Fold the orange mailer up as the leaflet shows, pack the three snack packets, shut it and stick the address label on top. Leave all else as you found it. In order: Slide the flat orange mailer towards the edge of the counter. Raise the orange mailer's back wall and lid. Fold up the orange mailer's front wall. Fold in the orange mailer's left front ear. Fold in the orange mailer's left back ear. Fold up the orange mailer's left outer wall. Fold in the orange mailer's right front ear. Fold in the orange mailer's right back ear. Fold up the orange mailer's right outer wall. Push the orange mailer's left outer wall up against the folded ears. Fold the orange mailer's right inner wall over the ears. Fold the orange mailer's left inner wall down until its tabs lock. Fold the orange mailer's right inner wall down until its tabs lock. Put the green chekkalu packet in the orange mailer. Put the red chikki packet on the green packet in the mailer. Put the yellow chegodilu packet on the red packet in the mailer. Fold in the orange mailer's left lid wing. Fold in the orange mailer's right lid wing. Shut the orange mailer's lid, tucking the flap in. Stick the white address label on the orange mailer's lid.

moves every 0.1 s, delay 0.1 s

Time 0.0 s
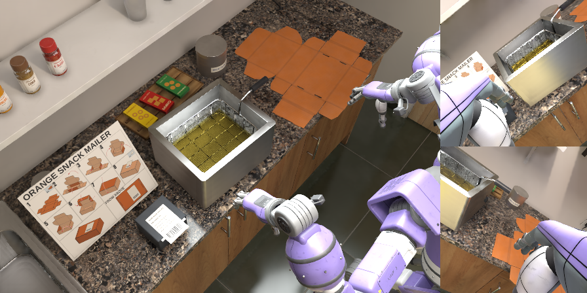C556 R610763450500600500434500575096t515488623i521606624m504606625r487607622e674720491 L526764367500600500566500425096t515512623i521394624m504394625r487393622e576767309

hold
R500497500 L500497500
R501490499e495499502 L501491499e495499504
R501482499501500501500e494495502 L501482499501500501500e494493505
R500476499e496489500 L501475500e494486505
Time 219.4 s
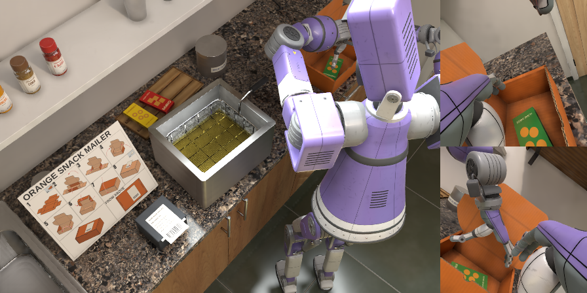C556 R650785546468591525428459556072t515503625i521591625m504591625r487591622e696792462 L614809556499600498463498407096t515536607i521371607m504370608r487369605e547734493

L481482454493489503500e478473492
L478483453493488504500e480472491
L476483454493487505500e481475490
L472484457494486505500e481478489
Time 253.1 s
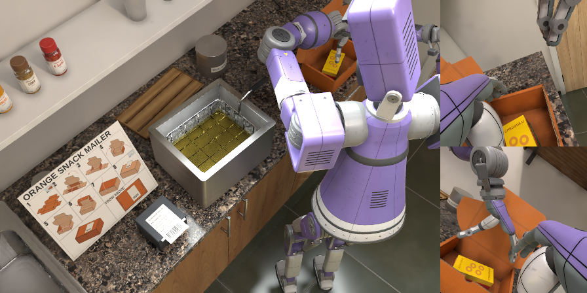C556 R651783544467591524429460558088t515495625i521599625m504598625r487599622e697791462 L617799555516598494457502410096t515531612i522376612m504375614r487375610e540736492

R502496495498500501500 L497463469493505477500
R502495496498500501500 L492462469495504477500
R502495496497501501500 L487464468496504477500
R501495496497501501500 L480466465496503476500
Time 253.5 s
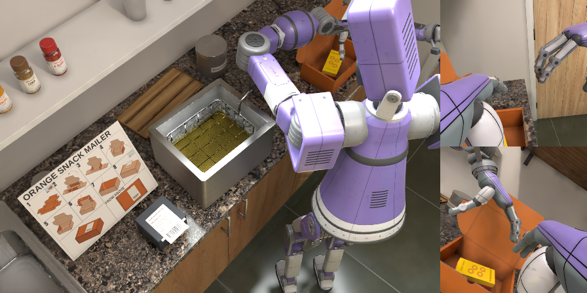C556 R652781542466592522430460559088t515495625i521599625m504598625r487599622e699791462 L617782543546588485453509412096t515531612i521376612m504375614r487375610e522737486

R501496496497501501500 L475469465497502477500
R501496496 L468472465498501479500
R501496497498500500500 L466477469499500482500e462518459
R500497498498500500500 L477487481499500488500e477511472
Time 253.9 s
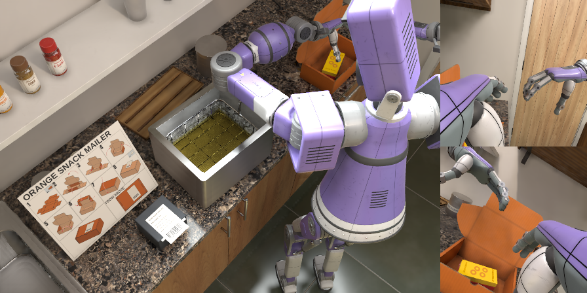C556 R652779540465592519432461562088t515495625i521599625m504598625r487599622e700790462 L608767528571568481455522413096t515531612i521376612m504375614r487375610e503744471

Le492505489
hold
R501501501
L500500500500500500500
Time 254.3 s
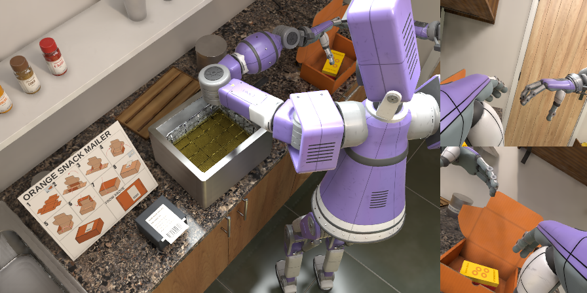C556 R652778539465592517432463563088t515495625i521599625m504598625r487599622e700789462 L603764523577560480458526413096t515531612i521376612m504375614r487375610e497747464

hold
hold
R500500500
hold
hold
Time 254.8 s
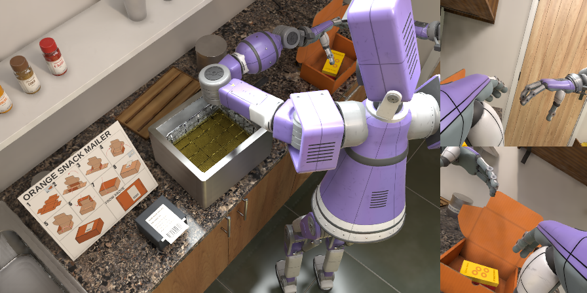C556 R652778539465592517432463563088t515495625i521599625m504598625r487599622e700789462 L603764523578560480458526413096t515531612i521376612m504375614r487375610e497747464

hold
B500499501
B500496504
B501493506
R501500500 B501490509
L501500500 B501487511
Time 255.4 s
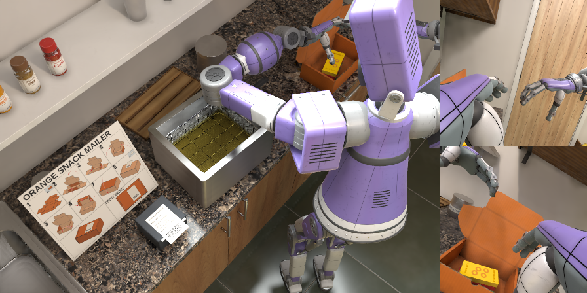C556 R653778540465592516431463562088t515495625i521599625m504598625r487599622e701789463 L603764523578560481459526413096t515531612i521376612m504375614r487375610e498747464

B502484514
B502482516
B502479518
B503477520
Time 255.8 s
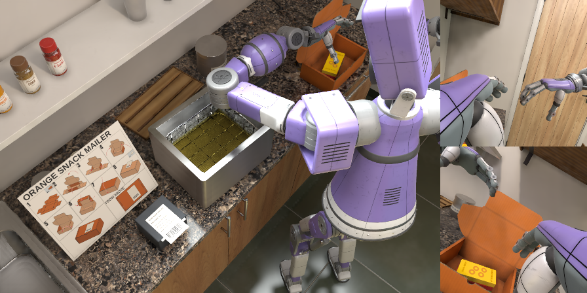C556 R654778545464592515428463558088t515495625i521599625m504598625r487599622e707789471 L606764525579560485464526411096t515531612i521376612m504375614r487375610e505747460

B503474522
B503472524
B503470526
B504468528
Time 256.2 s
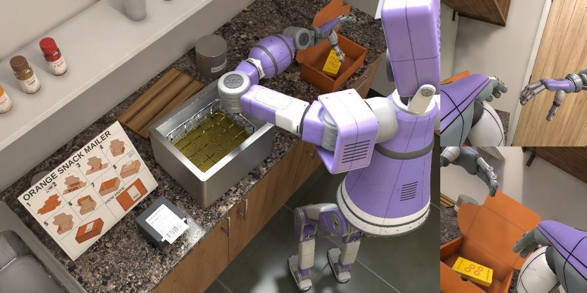C556 R657778550463592512424463554088t515495625i521599625m504598625r487599622e713789478 L610764527579560490469526408096t515531612i521376612m504375614r487375610e511747457

B504467529
B505465531
B505464532
B505462533
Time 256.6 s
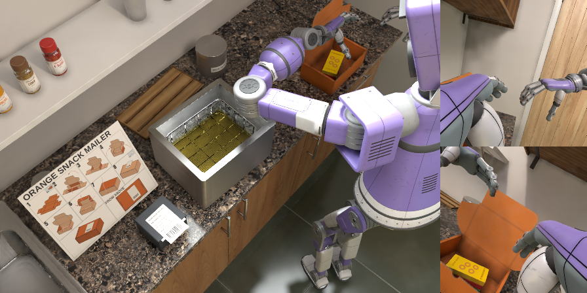C556 R659778558462592509420463547088t515495625i521599625m504598625r487599622e721789491 L614764531580560497477526406096t515531612i521376612m504375614r487375610e522747452

B505461534
B505462534
B505461534
B505460535
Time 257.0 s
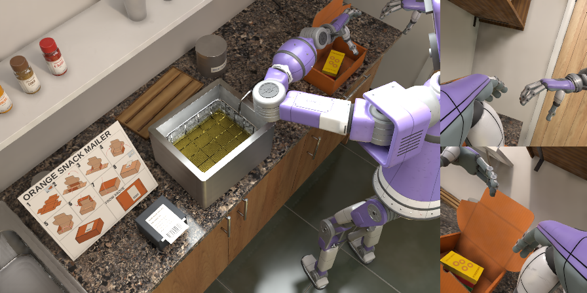C556 R661778567462592505415463538088t515495625i521599625m504598625r487599622e729789507 L619764536580560505487526404096t515531612i521376612m504375614r487375610e535747448

B505460535
B505460535
B505460535
B505461534
